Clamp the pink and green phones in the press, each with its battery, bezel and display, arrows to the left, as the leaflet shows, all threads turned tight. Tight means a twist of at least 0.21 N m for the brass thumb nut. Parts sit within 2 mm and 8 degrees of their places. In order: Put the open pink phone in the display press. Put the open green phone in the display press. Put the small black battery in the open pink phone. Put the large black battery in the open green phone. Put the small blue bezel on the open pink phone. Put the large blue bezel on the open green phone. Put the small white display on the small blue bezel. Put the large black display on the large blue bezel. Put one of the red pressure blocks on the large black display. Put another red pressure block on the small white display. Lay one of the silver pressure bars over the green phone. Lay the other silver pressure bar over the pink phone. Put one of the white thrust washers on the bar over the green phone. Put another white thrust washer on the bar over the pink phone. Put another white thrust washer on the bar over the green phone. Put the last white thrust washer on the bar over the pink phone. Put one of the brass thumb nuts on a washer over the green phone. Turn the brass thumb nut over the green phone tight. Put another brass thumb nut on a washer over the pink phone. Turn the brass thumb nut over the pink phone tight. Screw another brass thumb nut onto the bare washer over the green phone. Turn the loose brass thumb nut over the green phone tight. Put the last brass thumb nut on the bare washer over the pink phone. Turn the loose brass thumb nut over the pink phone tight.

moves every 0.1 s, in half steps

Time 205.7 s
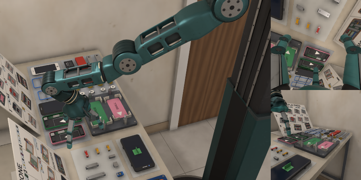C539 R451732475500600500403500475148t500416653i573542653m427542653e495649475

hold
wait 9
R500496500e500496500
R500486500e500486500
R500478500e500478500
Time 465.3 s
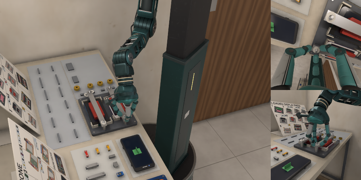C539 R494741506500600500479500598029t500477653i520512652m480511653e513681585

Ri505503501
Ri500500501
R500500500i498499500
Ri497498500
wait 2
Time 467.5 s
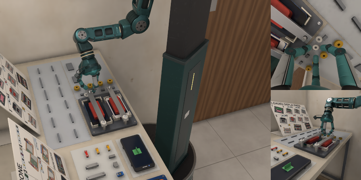C539 R453747558500600500447501585030t500477653i520512653m479512653e505682597

R500500500
hold
hold
hold
hold
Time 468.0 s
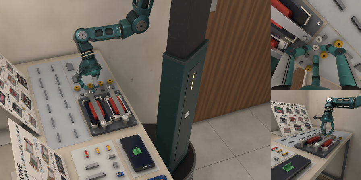C539 R453747558500600500448500585030t500477653i520512653m479512653e505682597

R500504500
R500510500
R500520500
R500528500500498500500
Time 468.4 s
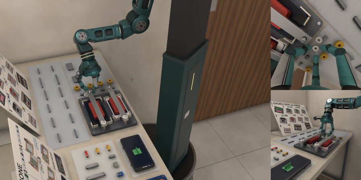C539 R453749558500600500448500585030t500477653i520512653m479512653e505682597

R500524500
R500514500
R500506500
hold
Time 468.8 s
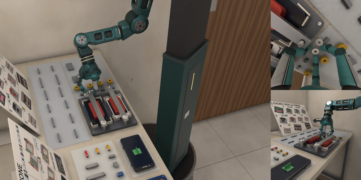C539 R453753558500600500447500585030t500477653i520512653m480512653e504681596

hold
Rt500506500i495497500m505497500
hold
Rt500506500i495497500m505497500
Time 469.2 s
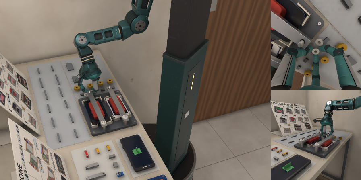C539 R453753558500600500447500585021t500482653i516509653m483510653e504681596

Rt500506500i495497500m501499500
Rt500506500i495497500
Rt500502499i497498498m504498498
Rm505497498
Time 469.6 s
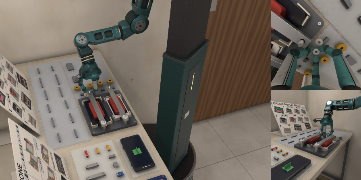C539 R453753558500600500447500585018t500484653i515508653m483510653e504681596

hold
Rm504498499
hold
hold
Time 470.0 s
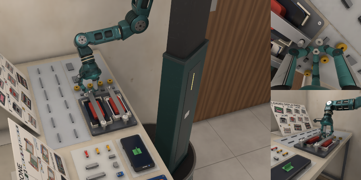C539 R453753558500600500447500585018t500484653i515509653m484509653e504681596

R501488498
R500474500
R500472500
R500478500
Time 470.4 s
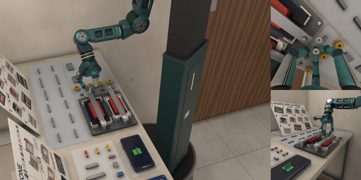C539 R454748558500600500447500585018t500484653i515509653m484509653e505682597

R500488500
hold
hold
hold
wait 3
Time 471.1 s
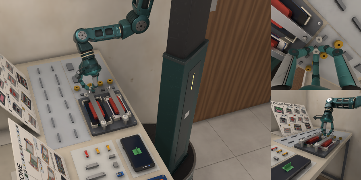C539 R453747558500600500447500585018t500484653i515509653m484509653e505682597

R500484497500506500500
R499466492500516500500
R500450480500534500500
R500444470500554500500
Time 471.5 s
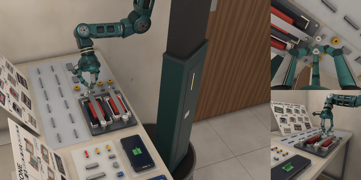C539 R453739555500600500463500593018t500484653i515509653m484509653e507682597

R501462466500564500500
R499484464500570500500
R499498464500570500500
R498500466499564502500
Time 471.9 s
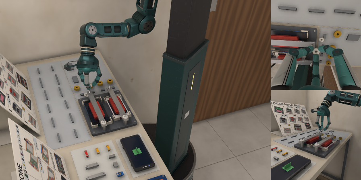C539 R453736547500600500513500599018t500484653i515509653m484509653e511683598

R499500474499546502500
R501500486500528500500
R500500493
hold
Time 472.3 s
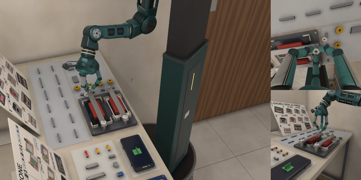C539 R453736544500600500531500595018t500484653i515509653m484509653e513683598

R500500500499500502500
hold
R500500500500500500500
R500500500
hold
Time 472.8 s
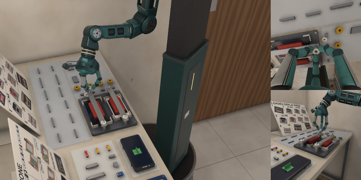C539 R453736544500600500531500595018t500484653i515509653m484509653e513683598

hold
R502506501
R503512502
R503518502
R502522501
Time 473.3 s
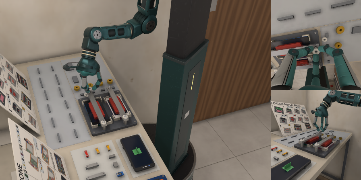C539 R453738545500600500531500595018t500484653i515509653m484509653e514683598

R500520500
R500514500
hold
R500502500
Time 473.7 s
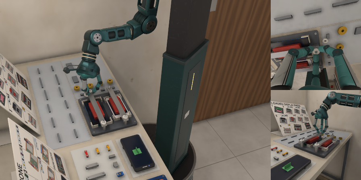C539 R453741545500600500531500595018t500484653i515509653m484509653e514683598

hold
hold
Ri499499499m502499499
Rt500499500i499500500m501500500
Ri501500500m499501500
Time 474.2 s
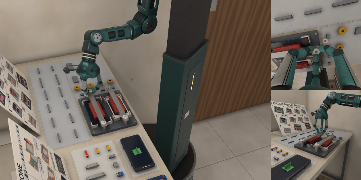C539 R453741545500600500531500595019t500484652i516509653m484509653e514683598

Rt500498500i501501500m498501500
Rt500497501i502501500m498501500
R500502500t500496501i503502500m497502500
Rt500492501i504502500
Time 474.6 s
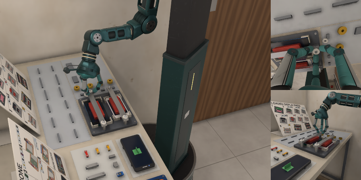C539 R453741545500600500531500595024t500482652i518510653m481511653e514683598

Rt500491500m498501499
Rt500491500
hold
Rt500500501
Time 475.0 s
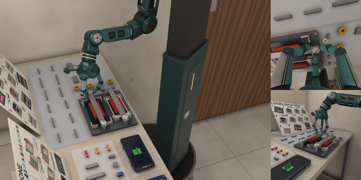C539 R453741545500600500531500595032t500473652i520512653m480512652e514683598

Rt500503500
hold
Rt500502500
hold
R499488502
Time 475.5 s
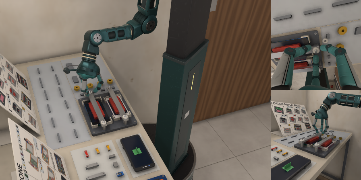C539 R453741545500600500531500595030t500476653i520512653m480512652e514683598

R499466504501502498500
R497464518513508492500
R489484542531518486500
R485518554538524483500
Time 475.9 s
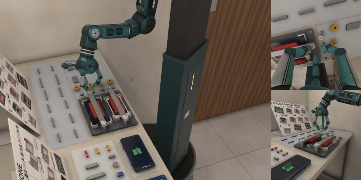C539 R452736550505599510537488592030t500477653i520512653m480512652e510682596

R487550550535522486500
R492556534524514491500
R496542515512506497500
R499526504
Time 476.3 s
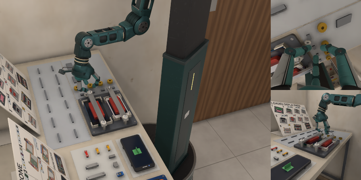C539 R450746557515595527545469584030t500477653i520512653m480512652e505681593

R502518501
R500516500
R500516500
R500512500
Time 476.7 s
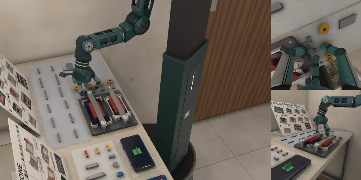C539 R451749558514595528545469584030t500477653i520512653m480512652e505681593

R500506500
hold
hold
hold
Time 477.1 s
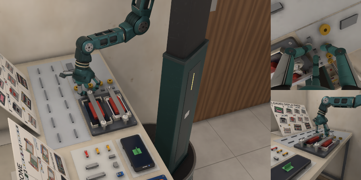C539 R451750558514595527545469584030t500478652i520512653m480512652e505681593

R499502504
R497502508
R497502510t500498500
R496502512
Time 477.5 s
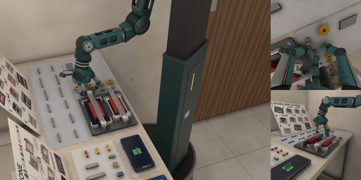C539 R450750559514595527545469584029t500478652i520512653m480512652e505681593

R496502512
R496500509t500498501
R494500505
R492500501
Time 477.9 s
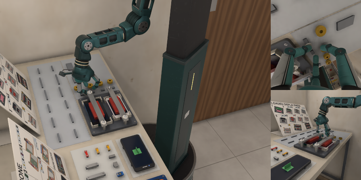C539 R450750560514595527545469584030t500478652i520512653m480512652e505681594

R491500498t500497502
R490500497
R488500496
R486500495t500495502
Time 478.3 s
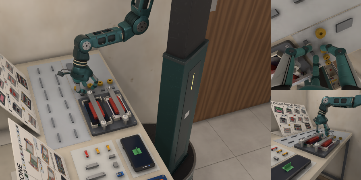C539 R448750560514595527545469584029t500479652i520512653m480512652e504681593

R488500493t500494502
R486498495500500500500t500493502
R489500494t500492502
R489500494t500492502
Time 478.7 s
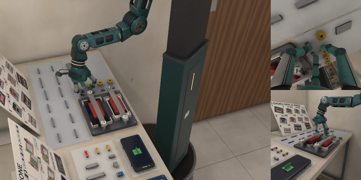C539 R446749559515595527545469584028t500480652i520512653m480512652e501680592

Rt500491503
R497502498t500491503
hold
hold
R502502501t500492503
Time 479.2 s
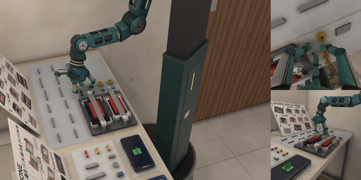C539 R445749559514595527545469584030t500477652i520512653m480512652e501680591

R502496501
R501486498500500500500
R498486493488500506500t500496501
R494494488472500514500t500503499
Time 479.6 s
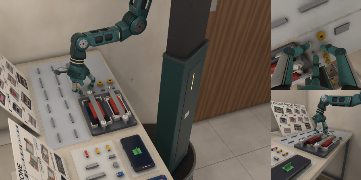C539 R445747558513596524546473585035t500470655i520512653m480512652e502681592

R494502485464500518500t500506498
R494502485466500519500t500506498
R494502491476500515500
R498502496490500507500
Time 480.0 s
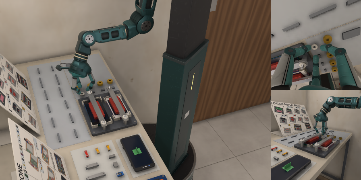C539 R443747555501600501547498588031t500476653i520512653m480512652e510682598

hold
hold
hold
R500500500
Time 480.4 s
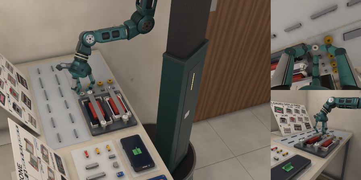C539 R443747554500600500547500588030t500476653i520512653m480512652e511682598

hold
hold
hold
hold
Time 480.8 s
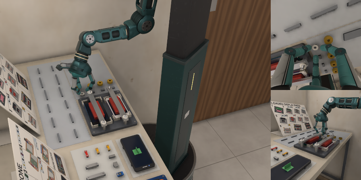C539 R443747554500600500547500588030t500476653i520512653m480512652e511682598

hold
R500500500500494500500
R500500500498486499500
R500500500498468499500
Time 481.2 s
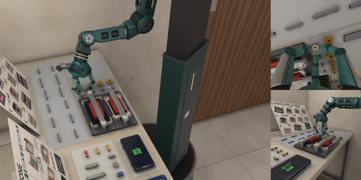C539 R443747554500600500540500591030t500476653i520512653m480512652e510682598

R500500500500452500500
R501500498500444500500
R500500497500446500500
R500500497500462500500
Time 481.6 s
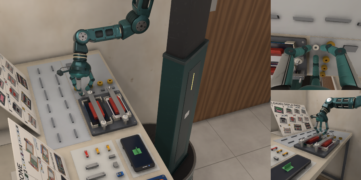C539 R443747554499600500503500600030t500476653i520512653m480512652e505682596

R500498500500478500500
hold
R500500500
hold
hold
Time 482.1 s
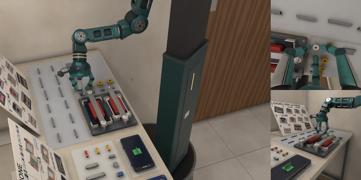C539 R443747554500600500497500600030t500476653i520512653m480512652e503681596

hold
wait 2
R500504500
R502510501
R502520501
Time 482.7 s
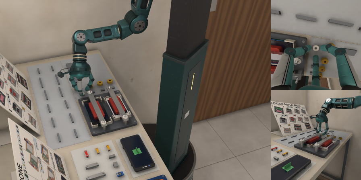C539 R443749554500600500497500600030t500476653i520512653m480512652e503681596

R502526501
R497522500
R500514500
R500506500
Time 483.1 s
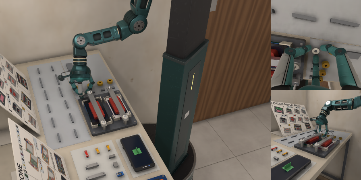C539 R443753554500600500497500600030t500476653i520512653m480512652e503681596

hold
hold
Rt500505500i495497500m504498500
hold
Rt500505500i495497500m504498500
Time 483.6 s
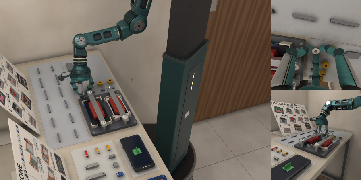C539 R443753554500600500497500600022t500481653i517510653m483510652e503681596

Rt500505500i495497500m504497500
Rt500505500i495497500m504498500
Rt500501500i499499500m501500500
Rt500502498i497498498m503499498
Rt500502498
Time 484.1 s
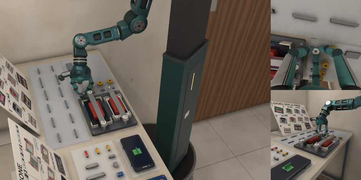C539 R443753554499600500497500600018t500483653i515509653m484509653e503681596

hold
Rm502499499
hold
hold
R500488500
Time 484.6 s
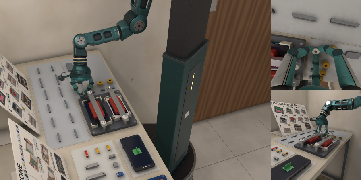C539 R443753554500600500497500600018t500483652i515508653m484509652e503681596

R500474500
R498472499
R500478500
R500488500
